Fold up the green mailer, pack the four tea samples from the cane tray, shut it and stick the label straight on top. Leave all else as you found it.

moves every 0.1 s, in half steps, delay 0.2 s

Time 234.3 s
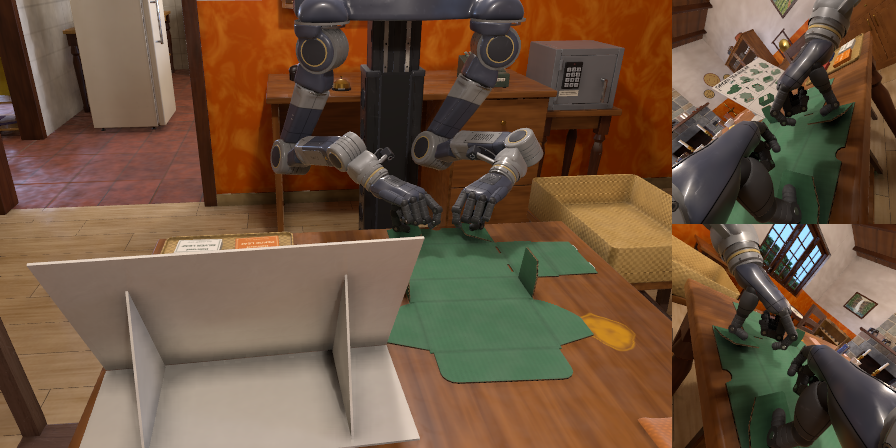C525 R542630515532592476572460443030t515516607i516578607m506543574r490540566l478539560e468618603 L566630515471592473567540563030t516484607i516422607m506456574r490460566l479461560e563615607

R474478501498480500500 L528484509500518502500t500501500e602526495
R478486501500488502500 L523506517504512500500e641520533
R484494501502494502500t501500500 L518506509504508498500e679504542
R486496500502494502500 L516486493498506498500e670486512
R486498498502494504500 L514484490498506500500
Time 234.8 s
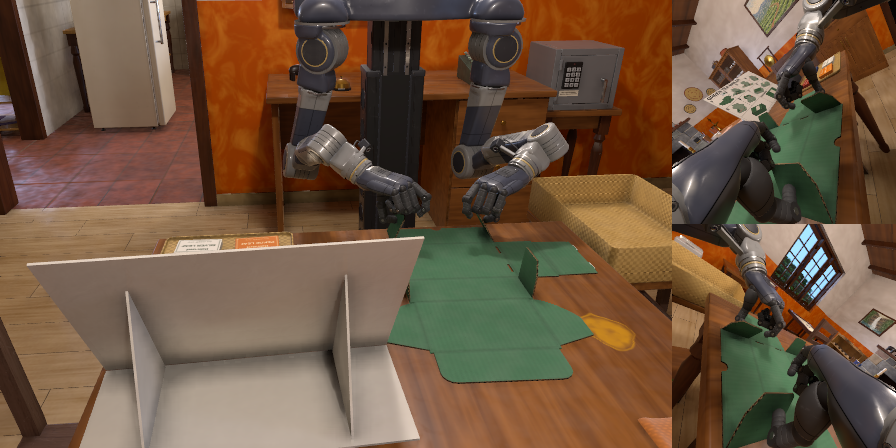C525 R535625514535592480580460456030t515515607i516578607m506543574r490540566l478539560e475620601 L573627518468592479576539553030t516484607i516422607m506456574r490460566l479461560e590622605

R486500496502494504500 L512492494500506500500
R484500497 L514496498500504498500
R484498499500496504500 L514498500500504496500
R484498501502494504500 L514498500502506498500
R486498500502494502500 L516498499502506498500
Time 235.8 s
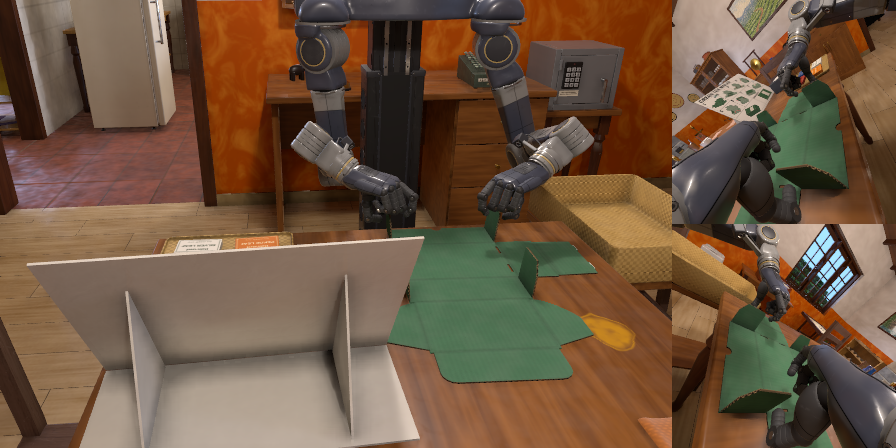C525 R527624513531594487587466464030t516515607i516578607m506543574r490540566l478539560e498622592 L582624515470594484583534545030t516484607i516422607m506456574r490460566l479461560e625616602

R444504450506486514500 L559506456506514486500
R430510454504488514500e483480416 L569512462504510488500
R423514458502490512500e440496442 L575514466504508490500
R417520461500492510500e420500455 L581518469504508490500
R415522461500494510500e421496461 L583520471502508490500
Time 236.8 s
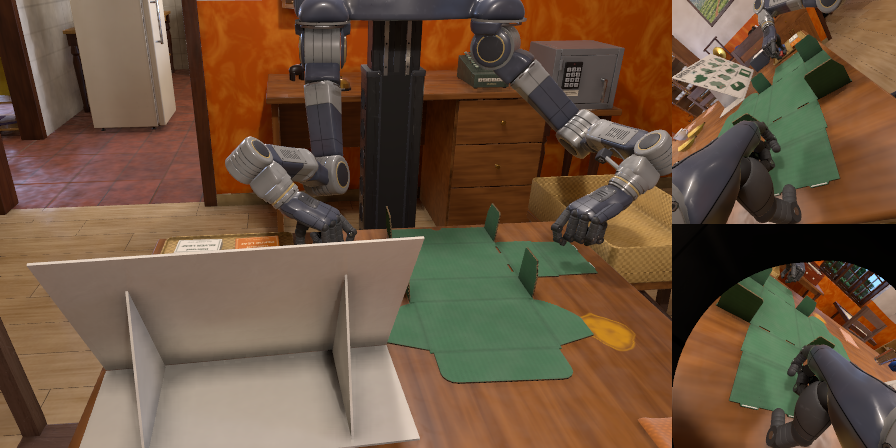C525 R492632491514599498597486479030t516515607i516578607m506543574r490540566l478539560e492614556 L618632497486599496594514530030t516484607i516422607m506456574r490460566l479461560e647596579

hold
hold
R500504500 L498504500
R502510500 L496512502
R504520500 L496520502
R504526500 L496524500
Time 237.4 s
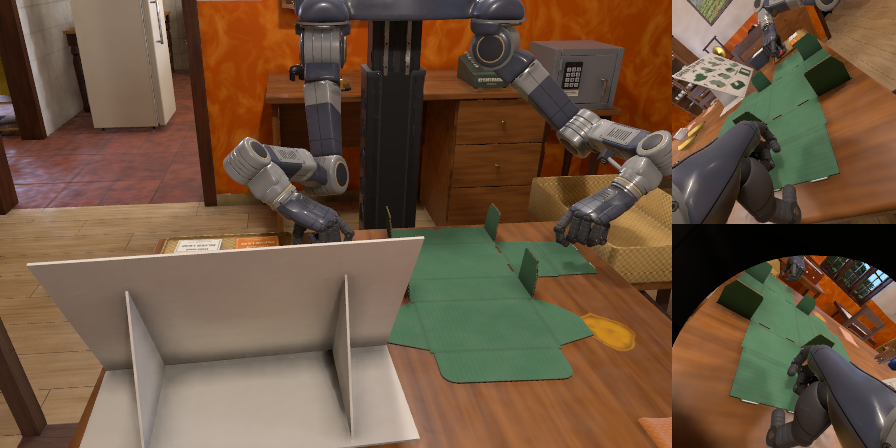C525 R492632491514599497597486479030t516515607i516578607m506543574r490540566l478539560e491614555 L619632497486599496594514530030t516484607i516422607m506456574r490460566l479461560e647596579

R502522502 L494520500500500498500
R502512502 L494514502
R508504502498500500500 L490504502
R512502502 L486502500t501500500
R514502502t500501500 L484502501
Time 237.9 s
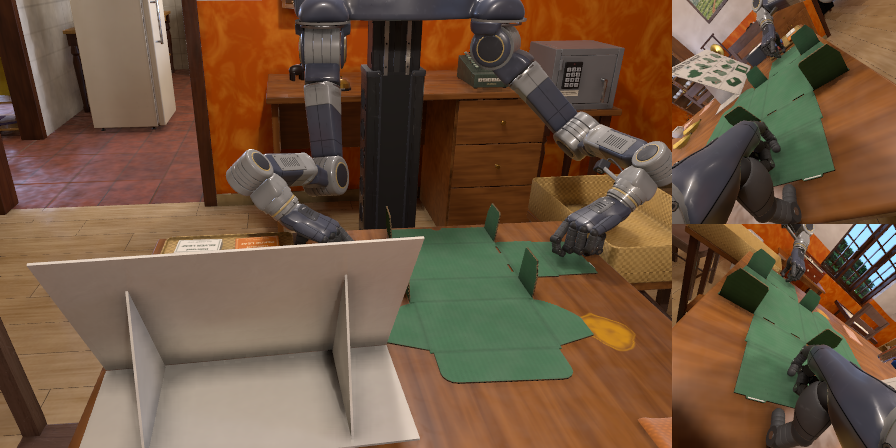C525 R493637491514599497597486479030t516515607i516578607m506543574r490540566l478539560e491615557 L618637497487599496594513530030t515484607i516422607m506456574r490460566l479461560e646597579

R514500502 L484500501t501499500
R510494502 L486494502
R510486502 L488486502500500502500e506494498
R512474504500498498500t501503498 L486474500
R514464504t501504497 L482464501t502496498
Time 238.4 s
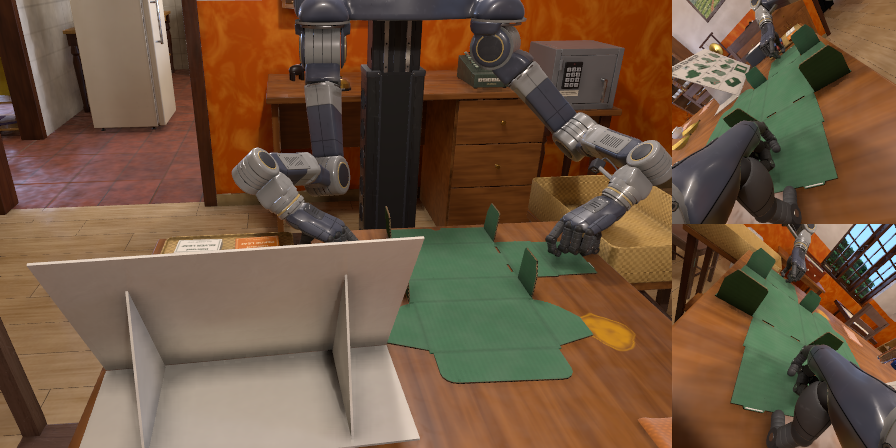C525 R495637491513599497597487478032t515514608i516578607m506543574r490540566l478539560e492615558 L615637497488599496594513530032t515486608i516422607m506456574r490460566l479461560e645598579

R518460503t502505497 L476460503t502495497
R524462503500500498500t502505497 L472462503500500504500t502494497
R532466503500500494500t502505497 L464466501498500508500t502494496
R540472505500498490500t502505498 L454470501498500510500t503494497
R550482504497498484500t502505498 L444480500496500514500
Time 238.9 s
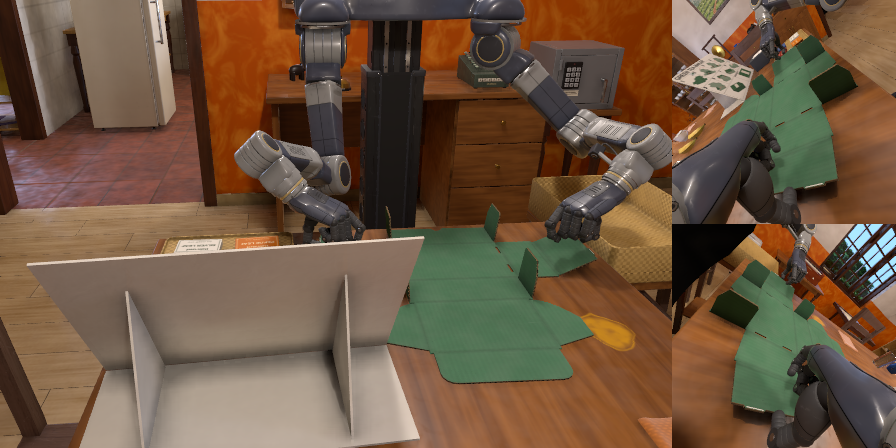C525 R498628491513599496597486479031t515514607i516578607m506543574r490540566l478539560e493614555 L613628497487599495594513531032t515486608i516422607m506456574r490460566l479461560e647595578

R556494504497500480500 L438494500497502520500
R554506504497500474500t502501499 L442506500495502526500
R550514502497500470500t502498501 L448514498493500528500t502503501e473536517
R544518501497500472500t502495502 L454518497493500528500e473534519
R530506503495500476500t501495501 L468502501493500522500t501504501
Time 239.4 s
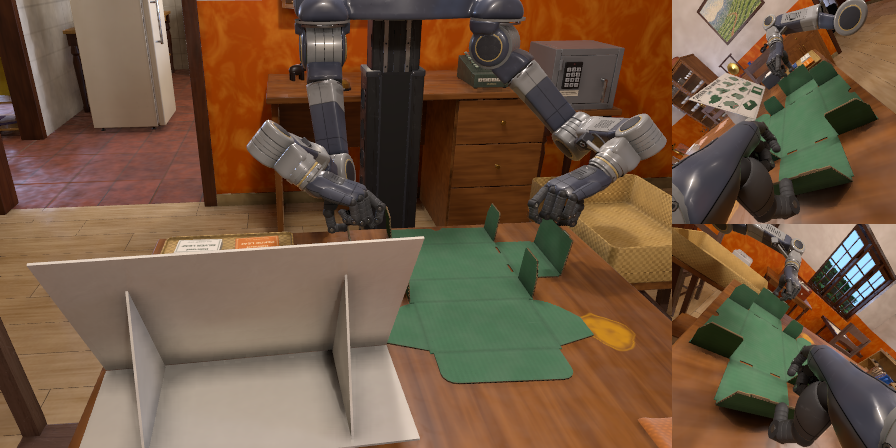C525 R509620492527596493594472480022t516523604i516578607m506543574r490540566l478539560e496614557 L601620497474596491592528529023t516477604i516422607m506456574r490460566l479461560e644598578

R496498506496500488500t500496501 L500498506t500504501
R464500503500500502500 L532498507500500498500
R442500498502500510500t499497500 L556500504504498490500t499503500
R436496496502502512500e467492479 L564496502504498488500
R450478498502506510500t499499500e464494487 L548478502504494492500
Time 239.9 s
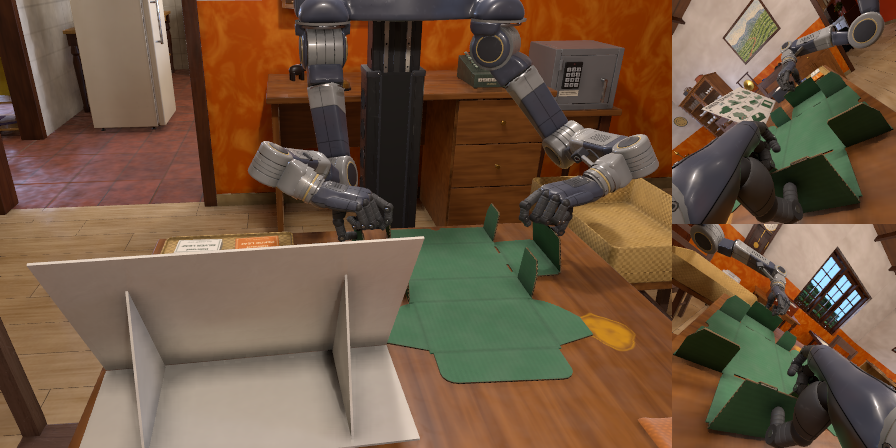C525 R513622492540591491589459481030t517516607i516578607m506543574r490540566l478539560e497616560 L598622496461591488587541528030t517484607i516422607m506456574r490460566l479461560e641603581

R470462501502510506500t499500500e474494491 L528460503502490494500t499500500
R488454502500510502500t500501500e482496493 L510454504500490496500t499499500
R498458502500510500500t500501500e486498494 L500458502500490498500
R502474502500506500500e492500496 L496474500
hold
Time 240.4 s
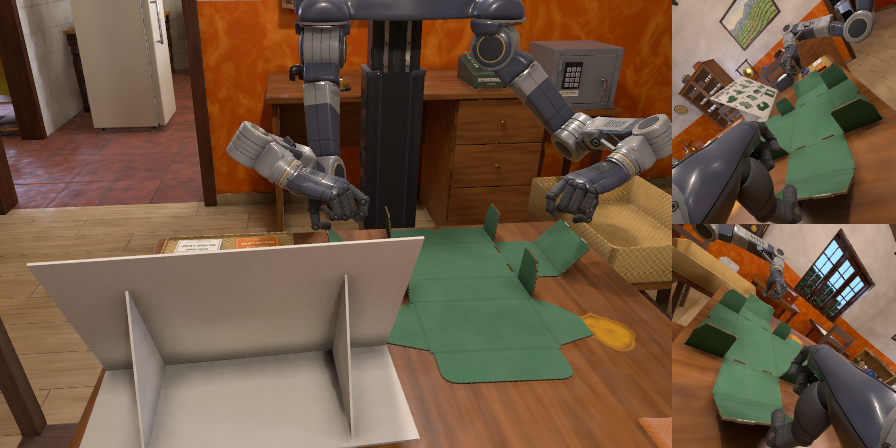C525 R502615491533594491590466475031t516515607i516578607m506543574r490540566l478539560e489614557 L609615497468594487588534534030t516485607i516422607m506456574r490460566l479461560e646598581

hold
hold
Rt500500501i500501503m500500501
Rt501495508i500507511m499501513r500500503l500499501
Rt503486515i502518517m498514535r499500525l502497516
Rt500477514i503525511m498545546r497525551l499512540
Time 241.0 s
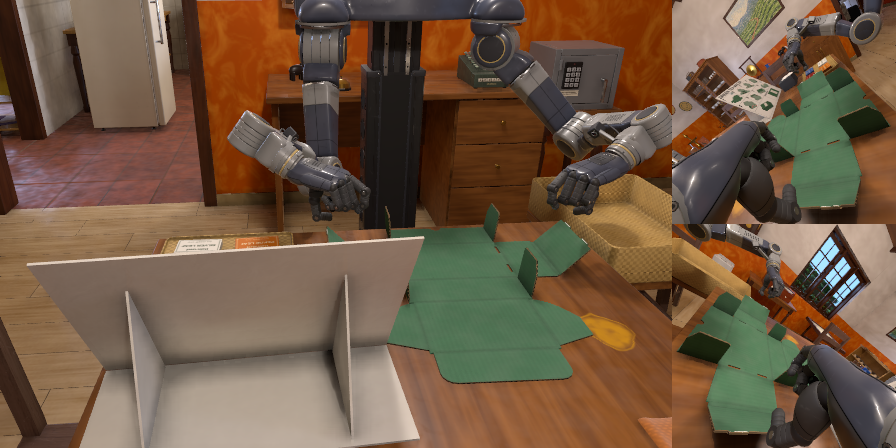C525 R502612491533594490590466472030t516516607i516578607m506543574r490540566l478539560e488614556 L609612496469594487587534537030t516484607i516422607m506456574r490460566l479461560e646598581

Rt497478507i505517504m499553534r497559550l494544545
Rt500486501m500542514r499559527l492564524
Rt499495499i502502500m500524502l492552502
Rm500512500r500516498l499525494
Rr500509499l501508497
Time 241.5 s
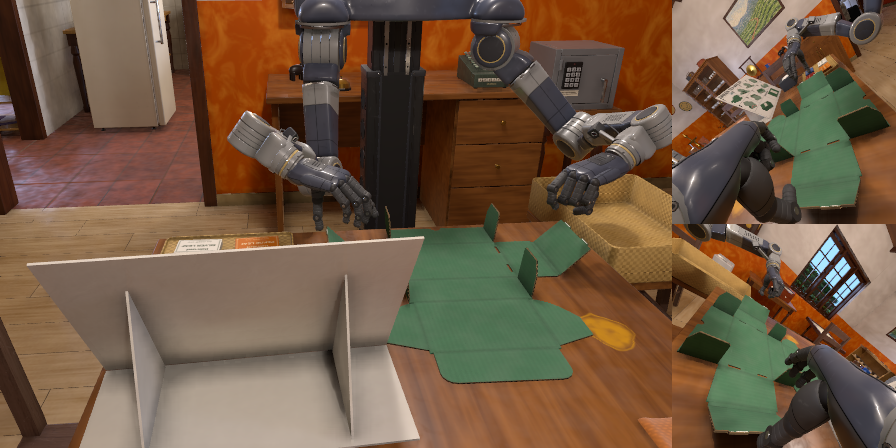C525 R502612491533594490590466472096t516489623i521605624m504595625r487589624l474578609e488614556 L609612496469594487587534537030t516484607i516422607m506456574r490460566l479461560e646598581

hold
Rl500501499
hold
Rl500500501
Rl500499501 Lt512495502i500494502m500500505r500500501
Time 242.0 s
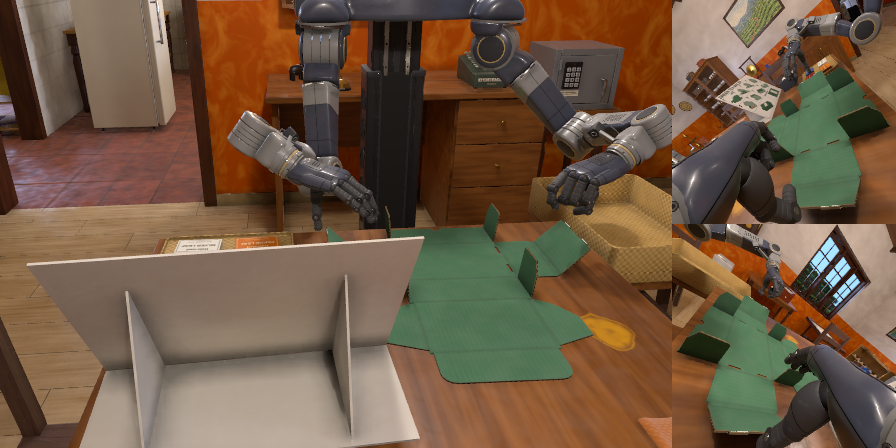C525 R502612491533594490590466472096t516488623i521606624m504606625r488606622l472604602e488614556 L609612496469594487587534537030t516484607i516422607m506456574r490460566l479461560e646598581

Rl500500501 Lt537476502i501474508m499492528r500501513l500499503
Lt550456492i503449499m497452550r497477546l497495526
Lt541440476i509447489m498407532r493426548l488463544
Lt511438467i508468487m499406501r493397513l485425527
Lt489453471i507487491m500443480r496420484l484426501
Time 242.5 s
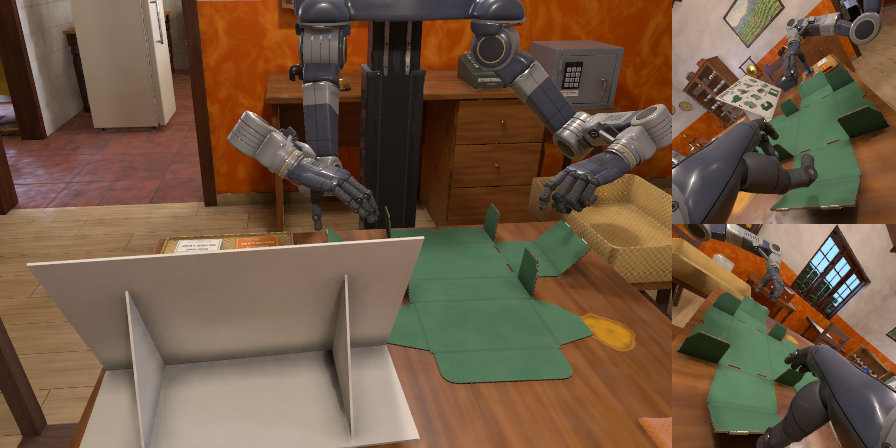C525 R502612491533594490590466472096t515488623i521606624m504606625r488606622l472603603e488614556 L609612496469594487587534537033t562454607i517382613m505430620r489452601l476461577e646598581

Lt484475484i504494494m501482487r499465479l489458485
Lt488491496m500491491r500491492l497487490
Lt494498501m500494494l499497496
Li500499499r500499499l499497497
hold
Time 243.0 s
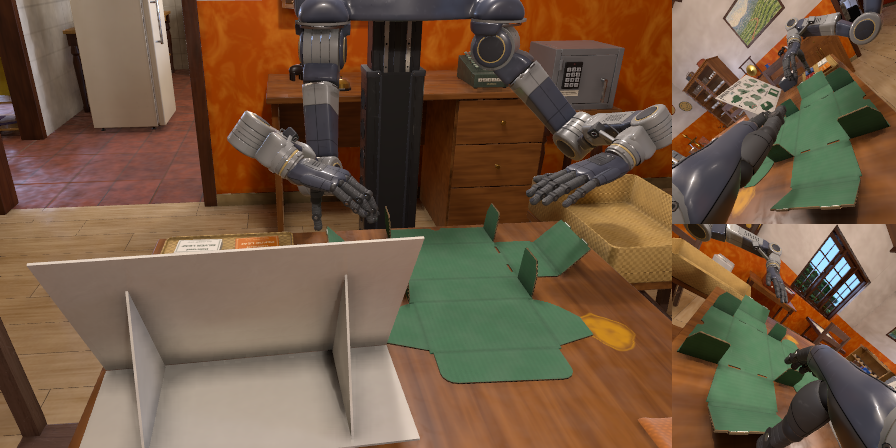C525 R502612491533594490590466472096t515488623i521606624m504606625r488606622l472603603e488614556 L609612496469594487587534537029t558397573i527357598m504349605r483355598l461380589e646598581

Lr500500499l499497497
Ll499498497e508492502
Ll499498497e524476507
Ll499497496e536462511
Ll500497496e540454511
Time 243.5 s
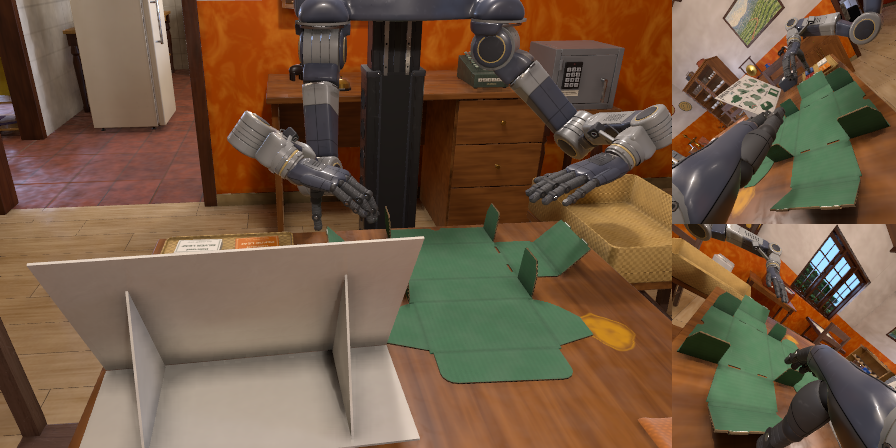C525 R502612491533594490590466472096t515488623i521606624m504606625r488606622l472603603e488614556 L609612496469594487587534536030t556397575i527356597m504347602r483355597l460379588e647597582

Le540448509
Lr500500501l500499498e536446507
Ll499498497e532444503
Le530442501
Le526444499
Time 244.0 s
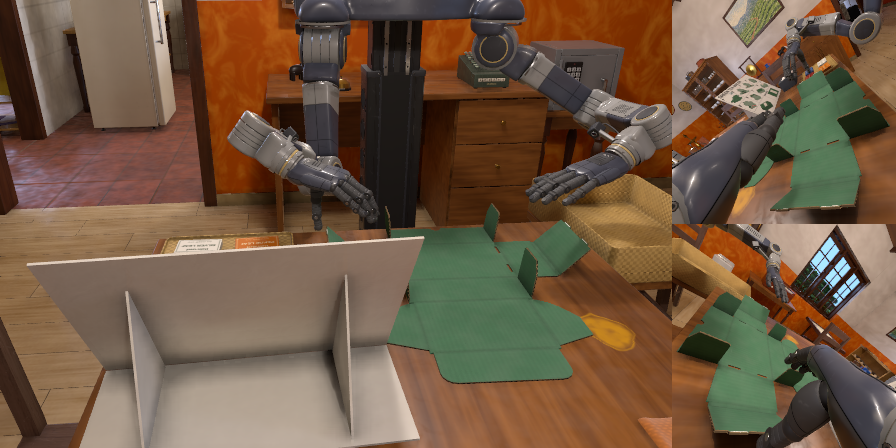C525 R502612491533594490590466472096t515488623i521606624m504606625r488606622l472603603e488614556 L609612496469594487587533536030t556397575i527356597m504347602r483354597l461378587e658584584

Lr500500499e522444495
Rt500510502i500490502m500495500r500496500l500496502 L498500504e518446495
R504496502500504502500t500517502i500483502m500488500r500489500l500490505 L492502512500502502500r500500499e510470502
R512494504500508504500i500485501m500488500r500489500l500490505e496506510 L485504527502504506500e502498510
R524492507502512506500t499511500i500489500m500488500r500490499l500489503e497508516 L473508545502508508500e499518522
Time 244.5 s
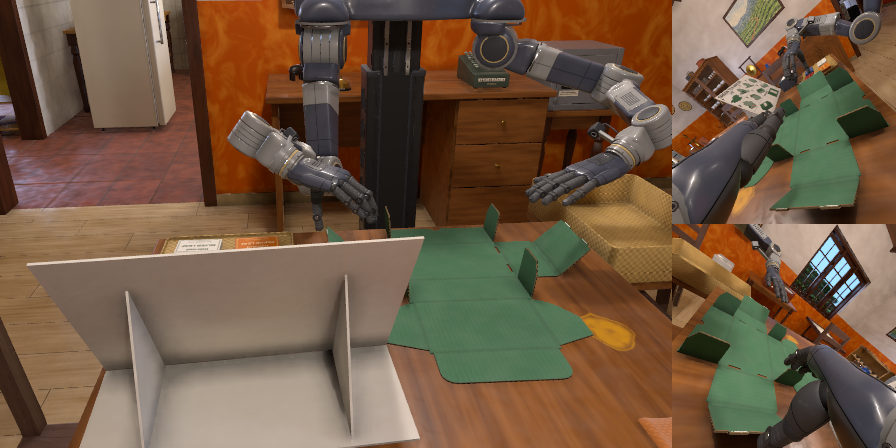C525 R502612491533594490590466472093t516493624i521600625m504603625r488603622l472599605e488614556 L609613497469594487587534536030t556397575i527356597m504347602r483355597l460378587e665569584

R534488511504516508500t499509500i500490500m500488500r500489500l500489502e505508516 L464514559504512510500e497526528
R540486511504518510500t500511500i500489500m500488500r500489500l500494500 L458516567504514512500e497526532
R540484511504518510500i500496500m500489500r500488500l500496500 L456516571504514514500e495528534
R540484511506518510500t500502500i500496500m500495500r500495500l500496500 L456518571504514514500e493528534
R540488511506520510500t500501500m500496500r500495500 L456518571504514512500e491528532
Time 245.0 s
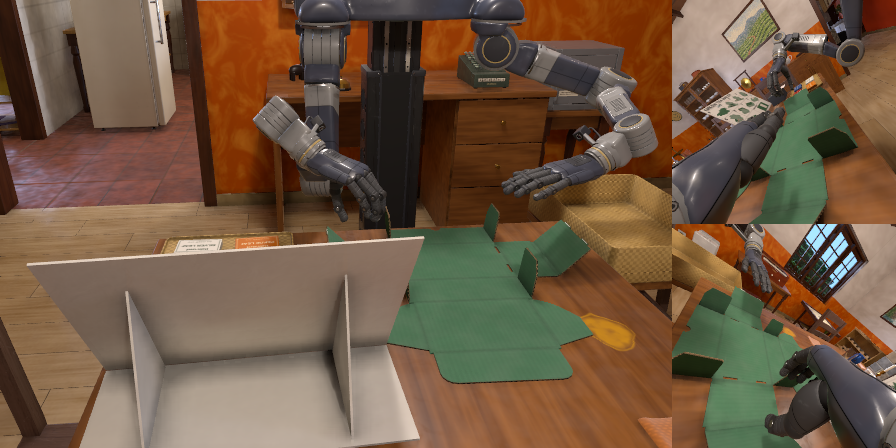C525 R510609493524597489587474458053t515513625i521580626m504583625r488585622l472583609e489616560 L599616511459591493587541529030t556397575i527356597m504347602r483355597l460378587e665572591

R542490509504520510500t500502499i500497499m500499499 L458516569504514512500e491526532
R546494509504518510500t501510498i500494499m500497499 L460516569504512510500e491522532
R550500508506520510500t500502499i500498500m500499500 L466516567504508508500e491518536
R554510508508520510500t500498500i500502500 L470516565504506506500e491514540
R560518506508520510500 L476516563502504504500e491510542
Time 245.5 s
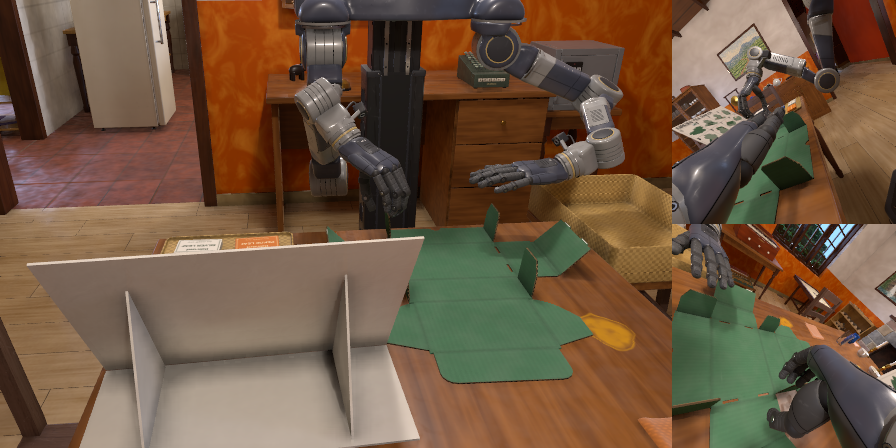C525 R522607495512599491580485442040t516520624i521574625m504577625r488578622l472580609e493617562 L588621531449586502585549521030t556397575i527356597m504347602r483355597l460378587e663579601

R564526504508520508500i500502500 L480516561e491506546
R562532504506518508500 L482520557e491504544
R556536504506518508500 L484526549
R544542503504514506500 L487536536l500498498
R530548501502510502500 L489548524
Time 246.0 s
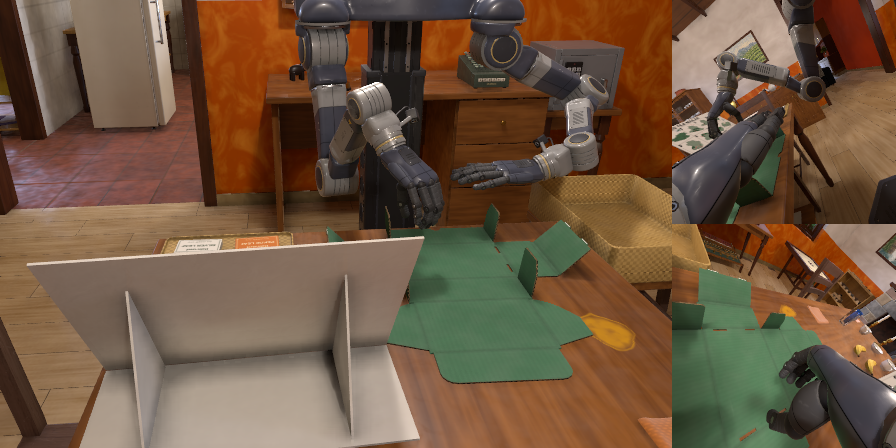C525 R539614496502600498568497427046t515517624i521577625m504577625r488578622l472580609e498618564 L582626547447585504584551519030t556397575i527356597m504347602r483355597l460378586e660582615

R518554501500508500500 L490558514500498500500
R510556504500504500500 L492558506l500498498e486522498
R506550504500502500500 L494550498e492516486
R502540502 L496540492e499510480
R500534500 L498528490e501508480
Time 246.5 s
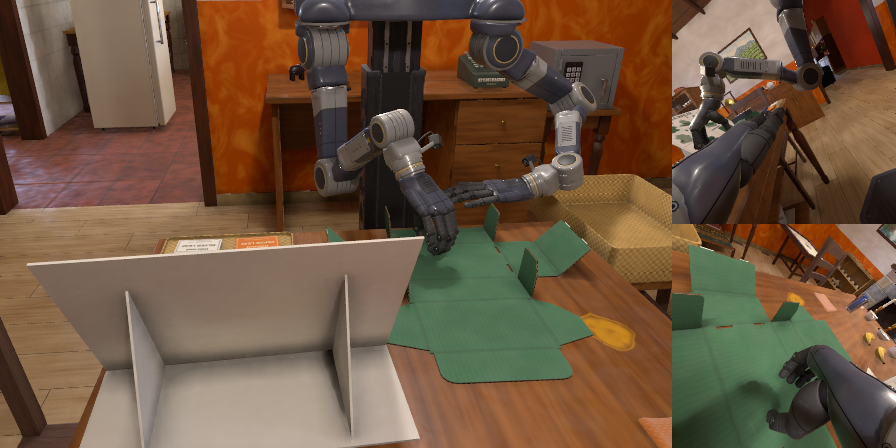C525 R546628497499600500562500422046t515517624i521577625m504577625r488578622l472580609e498620571 L580641552447585504583551520030t556397575i527356597m504347602r483355597l460376584e656587619

R498526500 L500520488
R496522502 L500512490
R496526502 L500508494
Rt500501501 L500504496
R496526504m500501501
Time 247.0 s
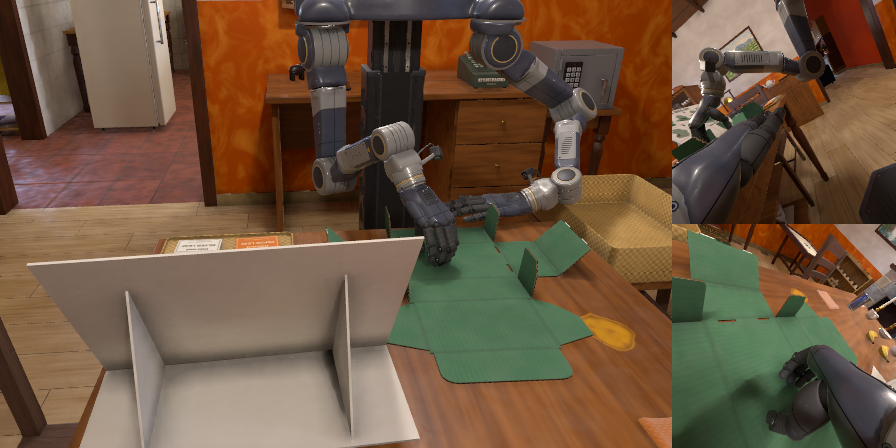C525 R546633496500600499562499421046t515515624i521576625m504577625r488578622l472580609e496620574 L579647549447585504583551520030t556397575i527356597m504347602r483355597l460376584e655590615

Ri500502501
Rt500502501m500502501
hold
Ri500503501
Rm499502500 L498500498
L498500496
Rt500502500i501503500
Ri501504500
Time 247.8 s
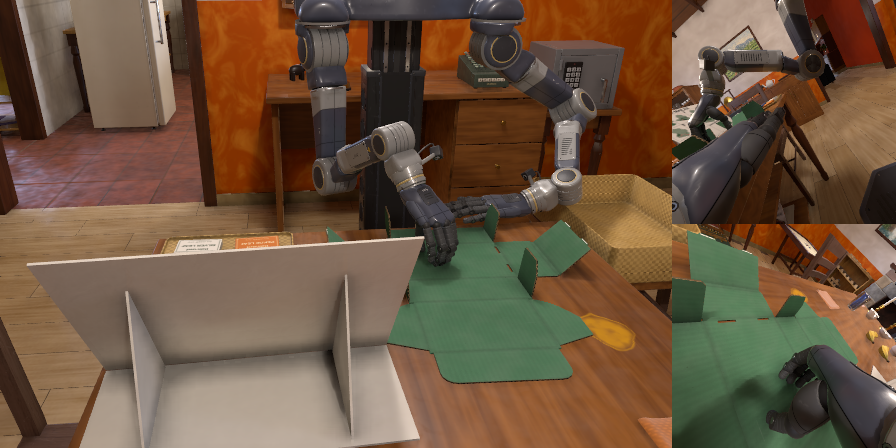C525 R546633496500600499562499421046t515516625i521576626m504577626r488578622l472580609e497620574 L579648549447585504584551520030t556397575i527356597m504347602r483355597l460376584e655591614

Rm501499500
hold
L500498496502498500500
Rt499503501 L500494492
Ri500504500m500498500 L500488488502500500500l499500500
L500482488l499500500
Rm500499500 L500476486504500500500
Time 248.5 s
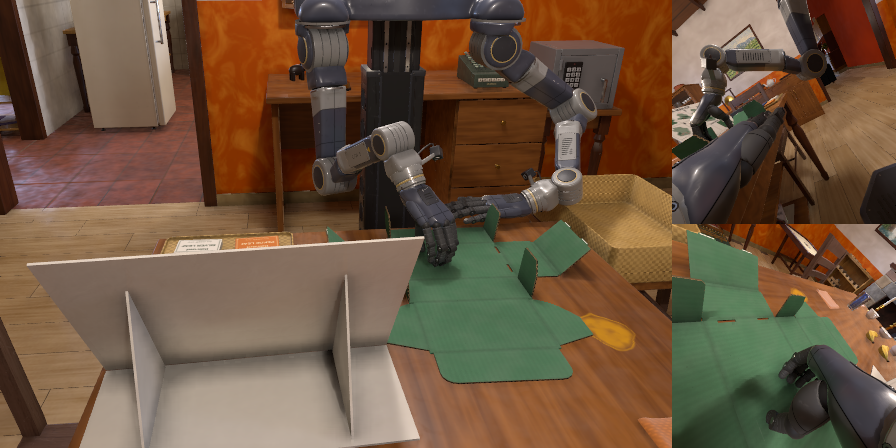C525 R546633496500600499562500421046t515516624i521577625m504578625r488578622l472580609e497620574 L579647548447585504583551521030t556397575i527356597m504347602r483355597l461376584e655591614

Rt500502500 L499472482506502500500
Rm500501500 L497470478508502502500
Ri501500500 L497468474510500502500e513484466
Ri500499500 L501466466510500502500l498500499
L501466460512502502500
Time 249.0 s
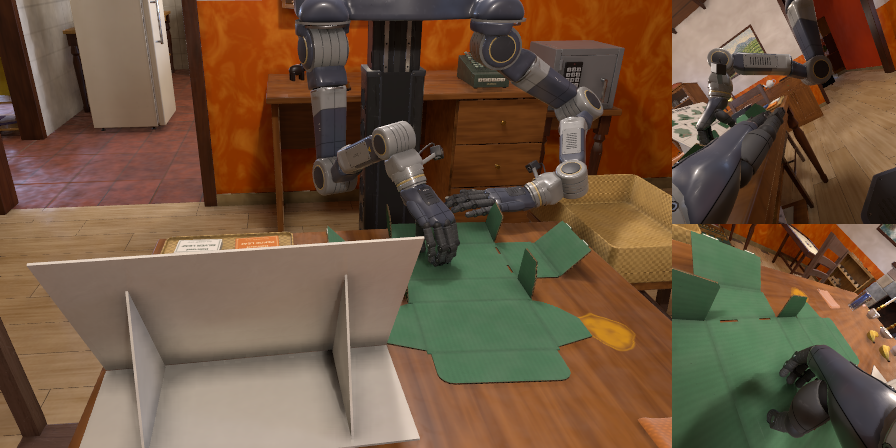C525 R547633496499600500562500421046t514517625i521580625m504577625r488578622l472580609e497620573 L579641545447584508584551521030t556397575i527356597m504347602r483355597l461376585e657589610

Rt501499500i500498500 L501472456512502502500l498501499
Ri500497500 L500478452512502502500l498500498
Ri500496500 L500484450514502502500l499500498e502490436
Rt502498501 L500490448516502501500l500498496
Rt502497501i500495500 L500500448514502500500l500497495
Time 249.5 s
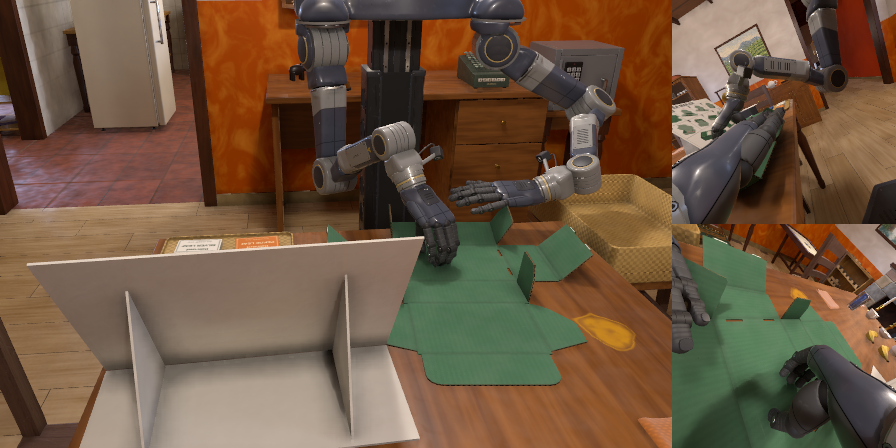C525 R546633496500600499561500421045t514519624i521580625m504577625r488578622l472580609e497620574 L580632535446583515583550524030t556397575i527356597m504347602r483355597l459379587e659586598

L498510452516502499500l500496494
Rt503496501 L497516464516504501500l500496493
Ri501496500 L497518476514504502500l499496492
Rt503496501i501496500 L495508484514502502500l499496492
Rt504495501i500496500 L496492488516500501500l499496492e499488474
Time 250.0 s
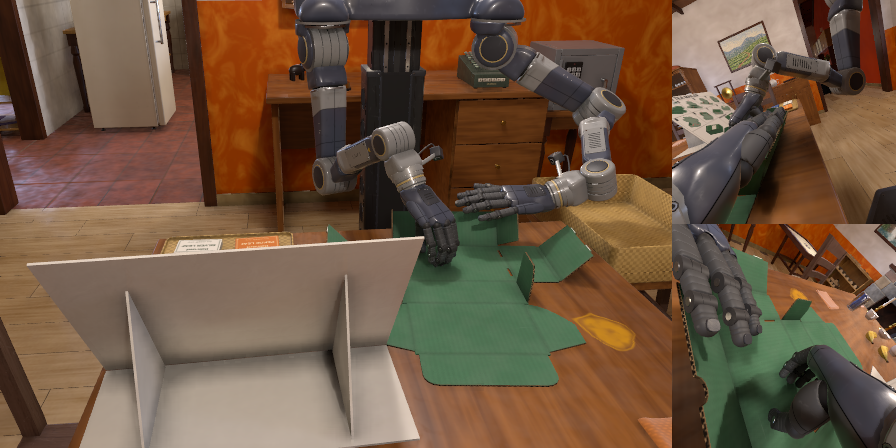C525 R547633496500600499562499421044t514518624i521578625m504578625r488578622l472580609e497620574 L580630523445581522583549527030t556397575i527356597m504347602r483355597l460377585e658584584

Ri500496500 L497474482516498501500l499496492e501480474
L499456468518494501500l499497493e501476470
L497446454520490503500l500499498
Rt504496502 L494448438522486505500l501502503e485496458
L492454424524484507500e474504453
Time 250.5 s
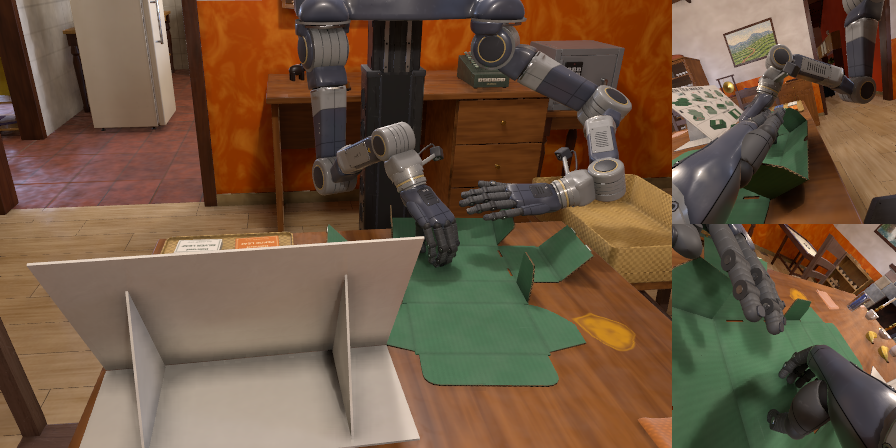C525 R547633496500600499562499421045t514517624i521577626m504578625r488578622l472580609e497620574 L580624517444578529582546534030t556397575i527356597m504347602r483355597l459373579e657581577

L489460418526482507500l500501501e468506447
Rt504494501 L489466418526482507500e464506449
Rt504493501i500502500 L489476422526482507500e460508451
L492488424526482509500l500499498e456510453
Ri500503500 L492498428526482509500l500499498e450512454
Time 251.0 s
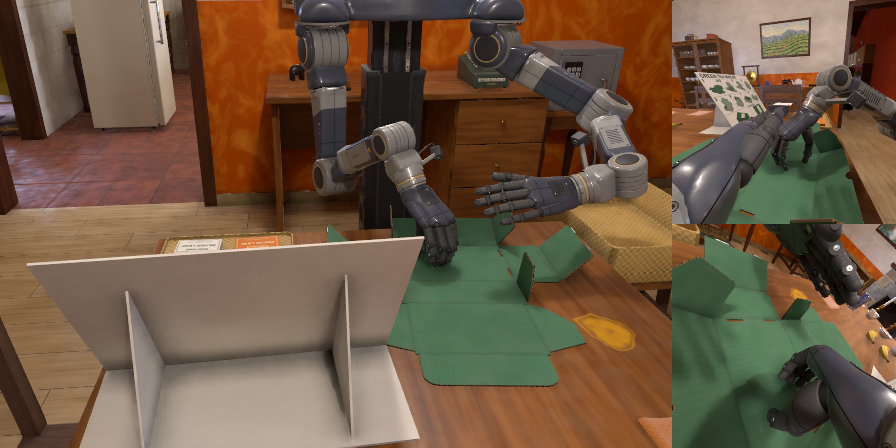C525 R546633496500600500562500421043t515518625i521574626m504578625r488578622l472580609e497620573 L578611497435566537572540556030t556397575i527356597m504347602r483355597l460377585e650581564

Rt504492501i499503500 L492508436524484509500e451510458
R496528508t504492500 L492518446524484509500e451512462
Ri500502500 L493534460524486511500
Rt504491500i500502500 L493550476520490511500
L496552488516492507500
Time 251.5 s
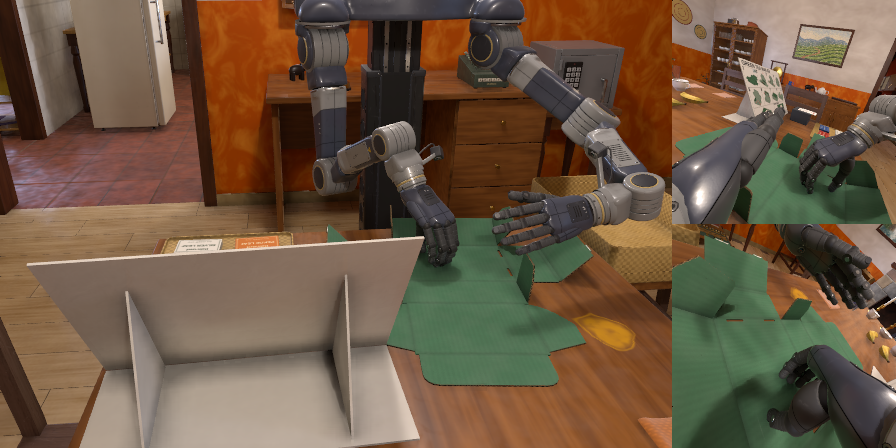C525 R546633496499600500562500421044t515518625i521577625m504578625r488578622l472580609e497620573 L576611478423549540559530575030t556397575i527356597m504347602r483355597l460378587e637583551

L496546496514494506500
L498530500508496504500
L498512500504498502500
Rt504491501i500503500 Ll499499498
hold
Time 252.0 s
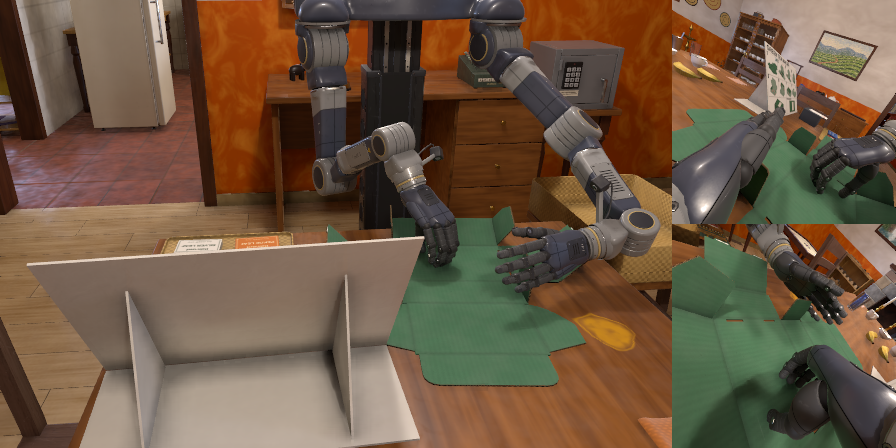C525 R547633496500600499562499421045t515517624i521577625m504577625r488578622l472580609e497620574 L575622475417537541551522583030t556397575i527356597m504347602r483355597l461378586e627587546

hold
Rt504491502 L498498502l499499497
L498486500496504498500l499499497
L496472496492508496500l499499496
Rt502494501i500499500 L494450496484514493500l500500498
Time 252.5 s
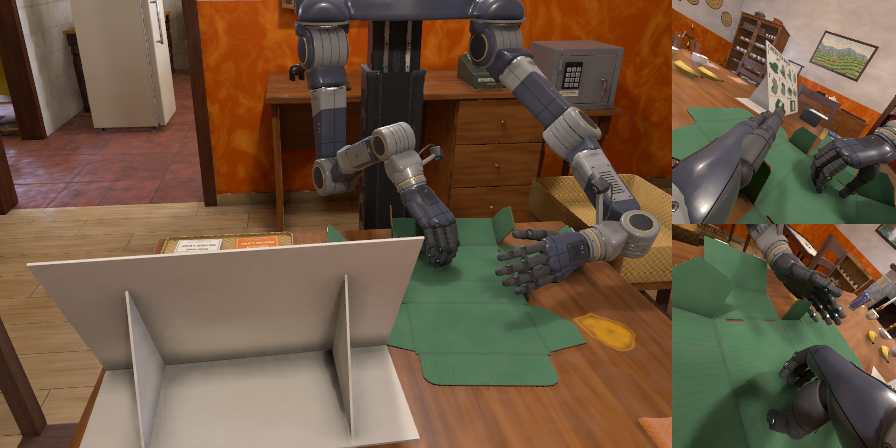C525 R547633496500600499562500421046t515517624i521578625m504577625r488578622l472580609e497620574 L575622475417536542551522583030t556397575i527356597m504347602r483355597l460378587e627587546

Ri500498500 L494438500478518489500l500499498
L499448522474518489500l501500500
L504468548472518489500l500499500
L510486566470518489500
Rt502493500 L512496576470518491500
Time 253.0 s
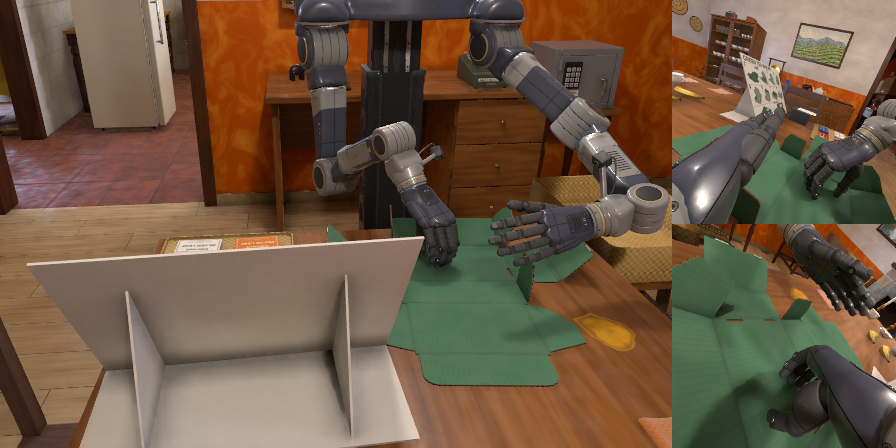C525 R546633496500600500562500421045t515518625i521578625m504578625r488578622l472580609e497620573 L574611476426550545564530571030t556397575i527356597m504347602r483355597l460377585e631581545

Rm500499500 L513504580468516493500
Rt503492500 L515508580468516493500
L517512582468516493500e532526569
L519516583468514495500e528526575
L519520585468514495500e521530579
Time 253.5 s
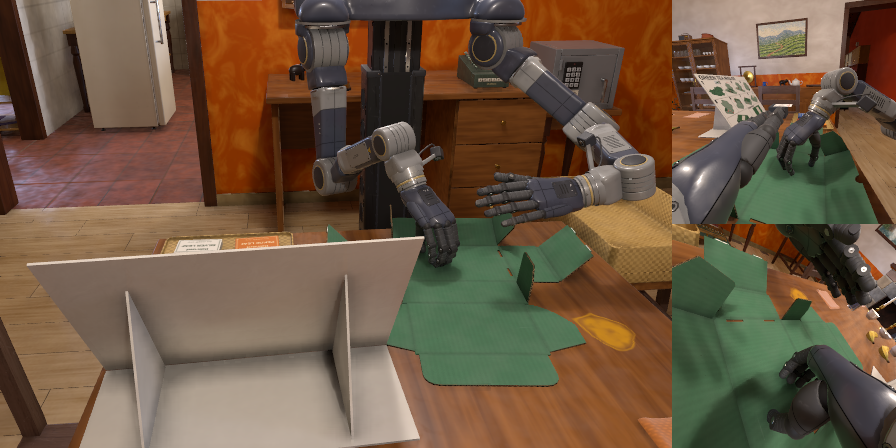C525 R547633496500600499562500421045t515517624i521577625m504577625r488578622l472580609e497620574 L579611496438569537576542549030t556397575i527356597m504347602r483355597l460377585e644588562

Rt503493502i501500501 L519520585468514495500e513532582
L515520588472512495500e505532586
L511522592476510497500e497532592
Rt503492501 L507524596484508499500e487532596
L503526594492504498500e477530595
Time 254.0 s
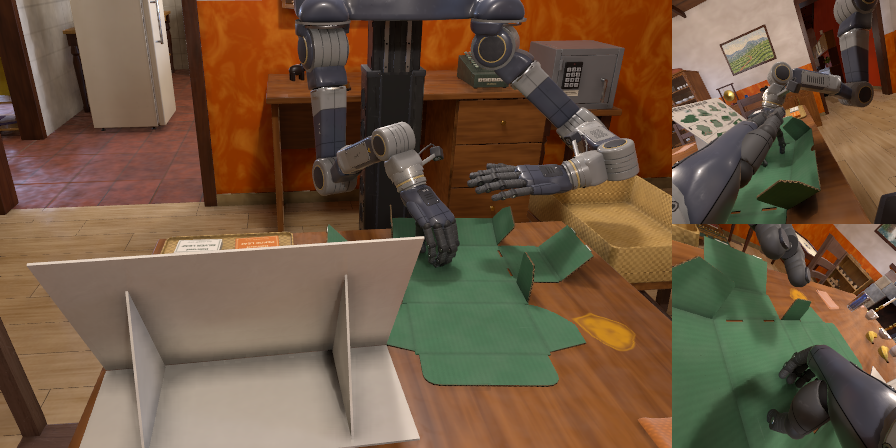C525 R547633496500600499562499421045t515517624i521577626m504577625r488578622l472580609e497620574 L584616519446582521584549525030t556397575i527356597m504347602r483355597l460377585e649597586

Rt503491501m500501500 L499532578496504500500e473526579
Ri500501500 L496540560498506500500e474518557
L497550538500508500500e481512531
L497556518500508500500e488510508
L496552504500506500500
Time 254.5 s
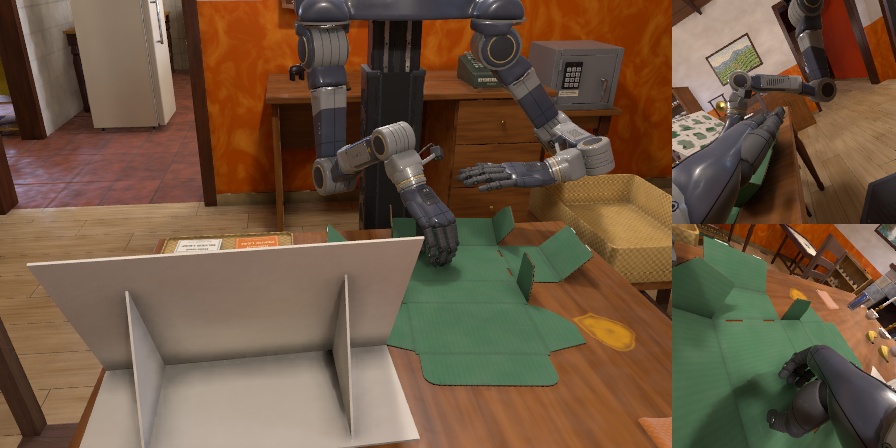C525 R547633496500600499562499421045t515517625i521577626m504577625r488578622l472580609e497620573 L585625541448584514585550515030t556397575i527356597m504347602r483355597l460377585e643604609

R496530508 L498540496500504498500
R496532510t503490501 L498528486
R494534510 L497518478502502500500
Ri500501499 L497504474
Rt504490500 L497490472504500500500
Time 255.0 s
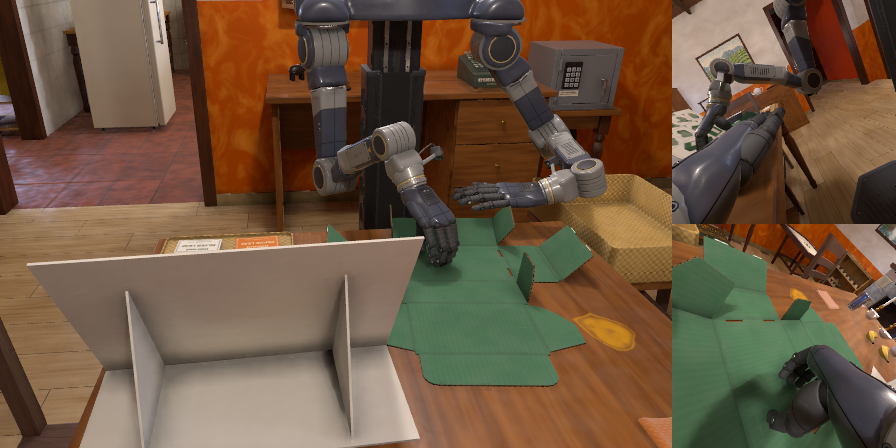C525 R547633496500600499562500421045t515517625i521577626m504578625r488578622l472580609e497620573 L585637542448584516586550511030t556397575i527356597m504347602r483355597l460377585e640607608

L495480470506500500500
L493476464508502498500
Ri500500501 L491478458512502498500l499501501
L489482454514500500500
Rm500499501 L490488450514500500500e510478438
